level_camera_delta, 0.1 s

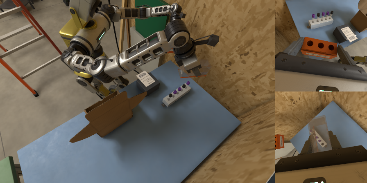R 233 423 353, 57 82 6, 10 0 -100, 44. L 247 600 725, 2 57 -82, -100 0 -2, 101. Base. Camera 1656, 0 86 50, 100 1 0

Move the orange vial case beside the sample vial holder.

R500500500500500500490 L494519475500518500490 B500500500
